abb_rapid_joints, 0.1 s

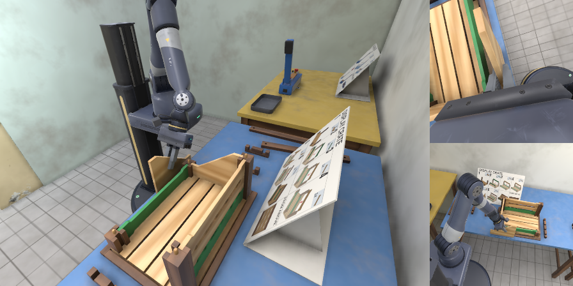R joints 37 35 113 -69 28 -65, 324 -326 842, -2 -54 -84, -100 2 1, 9. Torso joints 460. Base. Camera 735 -723 1293, -41 72 -56, 88 48 -3
MoveAbsJ [37.5,35.2,113.0,-68.8,28.3,-65.0], vmax, fine, tool0;
g_MoveTo 9.5;
Set_torso [460.2];
Set_base [0.0,0.0,0.0];

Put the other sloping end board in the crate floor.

MoveAbsJ [37.3,34.3,112.8,-66.4,29.2,-66.5], vmax, fine, tool0;
g_MoveTo 0.4;
